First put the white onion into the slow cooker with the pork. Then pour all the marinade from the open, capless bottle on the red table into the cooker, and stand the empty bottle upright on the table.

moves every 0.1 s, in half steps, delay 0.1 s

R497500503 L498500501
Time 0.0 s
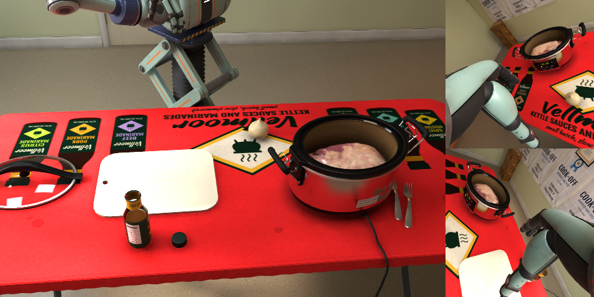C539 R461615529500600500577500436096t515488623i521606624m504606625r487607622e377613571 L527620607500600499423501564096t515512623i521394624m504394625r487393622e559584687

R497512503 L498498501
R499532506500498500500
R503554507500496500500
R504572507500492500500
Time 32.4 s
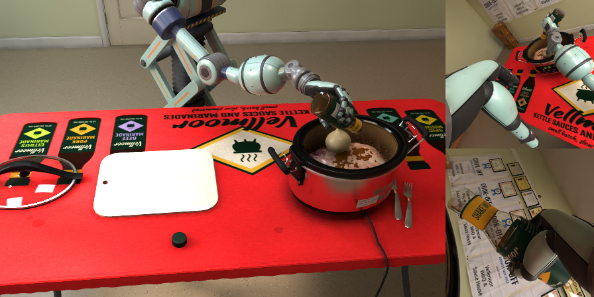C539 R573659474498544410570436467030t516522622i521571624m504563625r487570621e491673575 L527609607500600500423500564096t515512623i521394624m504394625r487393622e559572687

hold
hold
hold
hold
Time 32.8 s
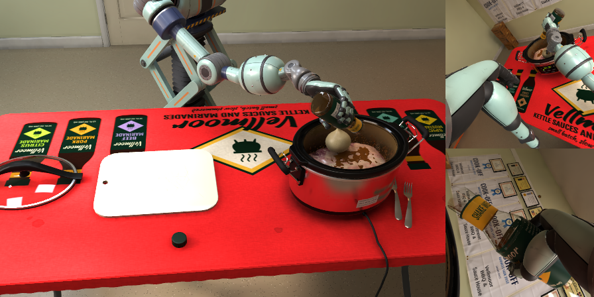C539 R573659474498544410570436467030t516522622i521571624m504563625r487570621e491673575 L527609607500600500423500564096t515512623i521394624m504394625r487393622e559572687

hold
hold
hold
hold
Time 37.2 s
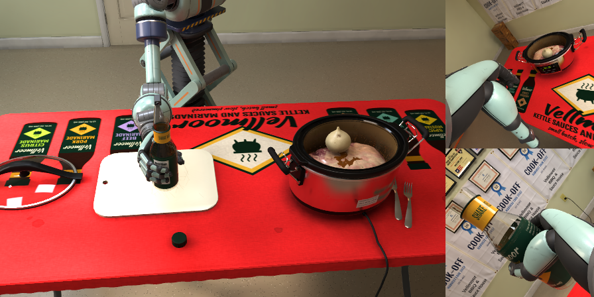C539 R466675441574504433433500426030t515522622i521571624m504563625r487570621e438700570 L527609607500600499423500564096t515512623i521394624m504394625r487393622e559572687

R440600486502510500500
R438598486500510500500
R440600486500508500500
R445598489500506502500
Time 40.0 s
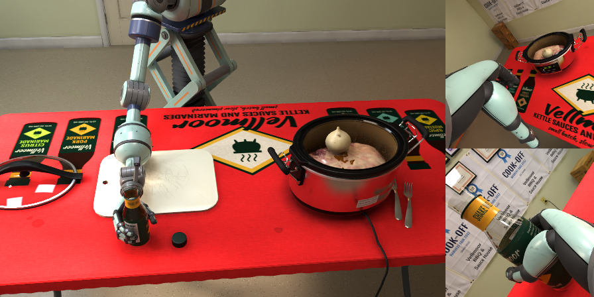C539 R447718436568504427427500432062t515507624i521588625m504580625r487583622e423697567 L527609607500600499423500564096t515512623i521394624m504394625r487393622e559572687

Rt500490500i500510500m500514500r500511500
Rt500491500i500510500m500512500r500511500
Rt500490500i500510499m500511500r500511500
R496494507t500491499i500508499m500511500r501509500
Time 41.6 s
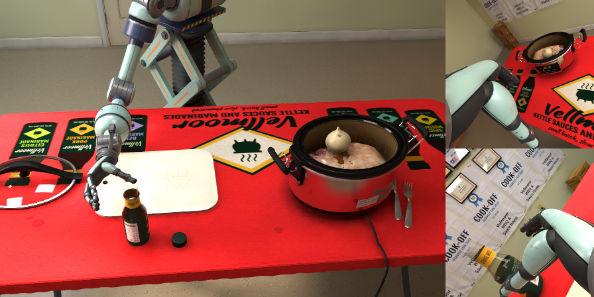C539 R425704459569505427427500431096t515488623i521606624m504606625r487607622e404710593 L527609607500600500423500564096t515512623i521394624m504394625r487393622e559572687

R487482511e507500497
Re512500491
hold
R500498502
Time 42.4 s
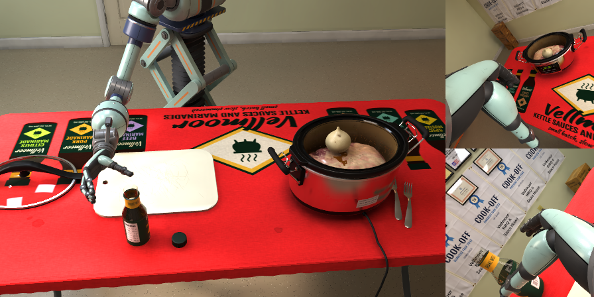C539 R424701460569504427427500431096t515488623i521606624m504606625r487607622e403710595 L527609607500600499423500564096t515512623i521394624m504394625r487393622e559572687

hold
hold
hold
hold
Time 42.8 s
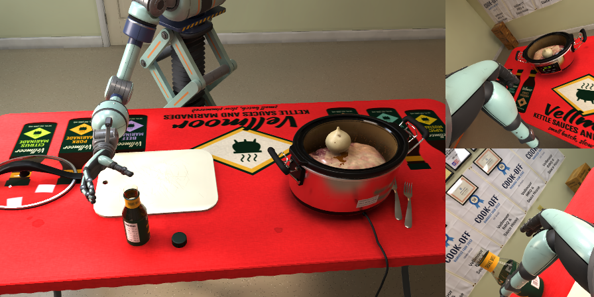C539 R424701460569504427427500431096t515488623i521606624m504606625r487607622e403710595 L527609607500600499423500564096t515512623i521394624m504394625r487393622e559572687

hold
hold
hold
hold
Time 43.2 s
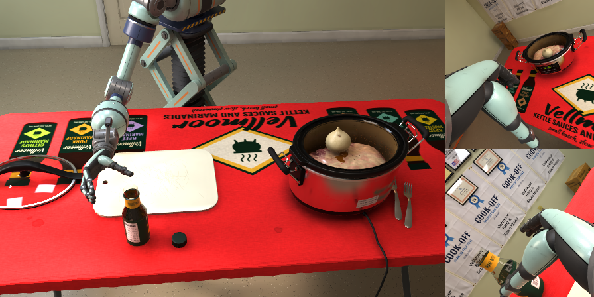C539 R424701460569504427427500431096t515488623i521606624m504606625r487607622e403710595 L527609607500600499423500564096t515512623i521394624m504394625r487393622e559572687

hold
hold
hold
hold
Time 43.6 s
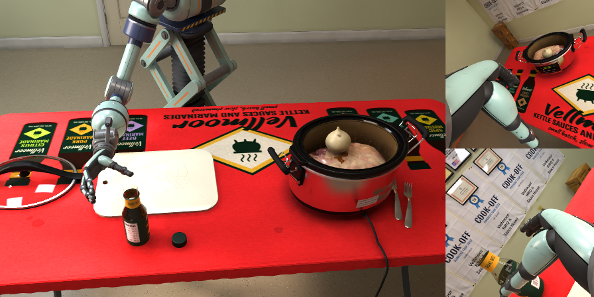C539 R424701460569504427427500431096t515488623i521606624m504606625r487607622e403710595 L527609607500600499423500564096t515512623i521394624m504394625r487393622e559572687

hold
hold
hold
hold
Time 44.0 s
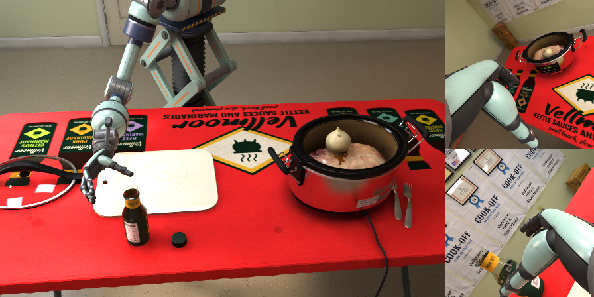C539 R424701460569504427427500431096t515488623i521606624m504606625r487607622e403710595 L527609607500600499423500564096t515512623i521394624m504394625r487393622e559572687

hold
hold
hold
hold
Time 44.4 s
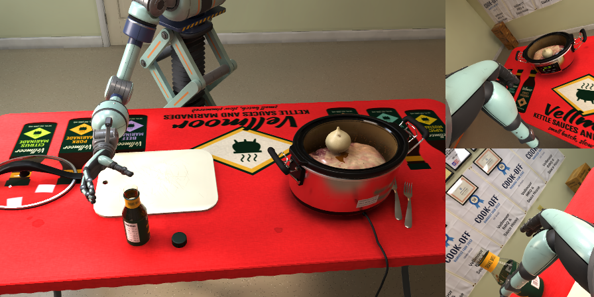C539 R424701460569504427427500431096t515488623i521606624m504606625r487607622e403710595 L527609607500600499423500564096t515512623i521394624m504394625r487393622e559572687

done
